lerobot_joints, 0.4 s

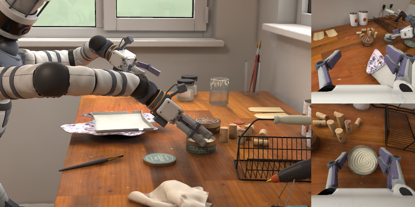R joints 136 46 68 93 52 50 62, 666 -262 45, 78 -5 -62, 2 -99 11, 83. L joints 111 50 115 122 52 56 47, 548 76 160, 76 -51 -40, -54 -84 4, 112. Torso joints 311. Camera 410 -1655 452, 9 97 -22, 100 -9 1
{"right_j1.pos": 135.7, "right_j2.pos": 46.4, "right_j3.pos": 68.2, "right_j4.pos": 93.1, "right_j5.pos": 51.5, "right_j6.pos": 50.3, "right_j7.pos": 61.8, "right_grip.pos": 69, "left_j1.pos": 111.0, "left_j2.pos": 49.7, "left_j3.pos": 115.2, "left_j4.pos": 122.1, "left_j5.pos": 51.8, "left_j6.pos": 56.2, "left_j7.pos": 47.5, "left_grip.pos": 93, "t1.pos": 311.3}

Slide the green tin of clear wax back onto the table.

{"right_j1.pos": 135.5, "right_j2.pos": 46.4, "right_j3.pos": 68.1, "right_j4.pos": 93.0, "right_j5.pos": 51.5, "right_j6.pos": 50.2, "right_j7.pos": 61.8, "right_grip.pos": 58, "left_j1.pos": 120.3, "left_j2.pos": 53.3, "left_j3.pos": 116.7, "left_j4.pos": 122.2, "left_j5.pos": 63.4, "left_j6.pos": 73.6, "left_j7.pos": 48.2, "left_grip.pos": 93, "t1.pos": 312.2}
